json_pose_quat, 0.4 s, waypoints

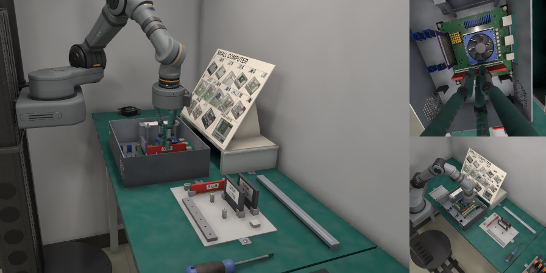R 393 -215 72, 0 11 -99, 87 50 6, 12. Base. Camera 101 -1214 491, 37 86 -35, 93 -37 5
{"arm": {"position": [0.393, -0.215, 0.072], "rotation": [0.027, -0.500, -0.864, -0.049], "gripper": 0.012}, "base": [0.000, 0.000, 0.000]}

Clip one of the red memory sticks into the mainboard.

{"arm": {"position": [0.393, -0.214, 0.056], "rotation": [0.023, -0.500, -0.865, -0.043], "gripper": 0.007}, "base": [0.000, -0.001, 0.000]}
